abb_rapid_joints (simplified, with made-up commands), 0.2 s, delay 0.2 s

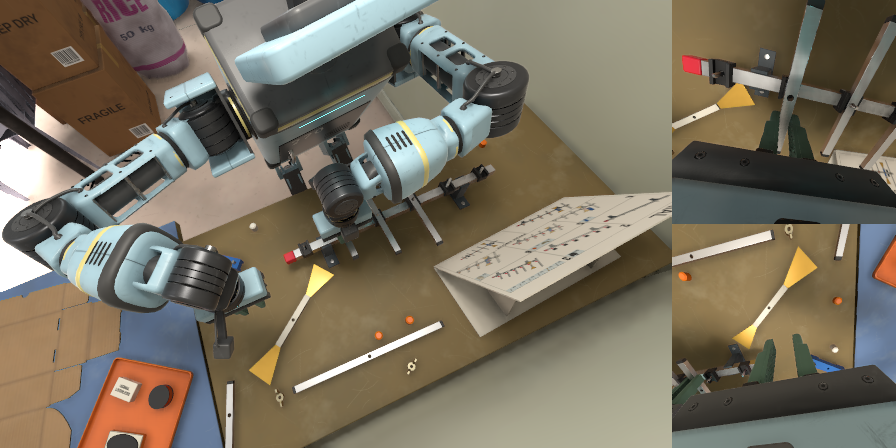R joints 146 67 -101 115 -76 97 -126, 441 -341 193, 0 0 -100, -11 -99 0, 25. L joints 134 -3 -96 96 -76 83 -89, 386 -100 129, 0 0 -100, 10 99 0, 14. Torso joints 362. Base. Camera 634 -199 779, -40 13 -91, 49 87 -9
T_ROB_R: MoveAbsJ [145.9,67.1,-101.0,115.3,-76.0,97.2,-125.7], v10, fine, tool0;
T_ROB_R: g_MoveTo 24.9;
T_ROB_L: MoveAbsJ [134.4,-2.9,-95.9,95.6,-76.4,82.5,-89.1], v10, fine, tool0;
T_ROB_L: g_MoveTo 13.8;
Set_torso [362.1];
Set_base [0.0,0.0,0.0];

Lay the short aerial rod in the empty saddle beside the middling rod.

T_ROB_R: MoveAbsJ [146.0,67.1,-100.9,115.3,-75.9,97.4,-125.7], v10, fine, tool0;
T_ROB_L: MoveAbsJ [134.4,-3.1,-97.7,95.9,-76.6,80.7,-89.1], v40, fine, tool0;
T_ROB_L: g_MoveTo 0.0;
Set_torso [360.8];
Set_base [0.0,-0.2,0.0];
